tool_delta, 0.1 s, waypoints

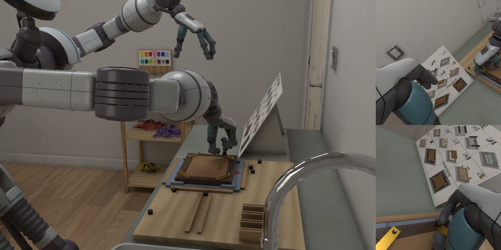R 112 512 1357, -1 100 -2, 75 2 66, 9, tips 24 37 133, 26 79 135, 9 54 93. L 16 203 1655, 0 100 0, -90 0 43, 119, tips 21 14 152, 30 -130 154, 6 -130 154. Base. Camera 574, 0 29 96, 100 2 0

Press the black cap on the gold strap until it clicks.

R500499514499500500499t500500500i501500500m500500500 L499500500t500500500i500500500m500500500 B500500500
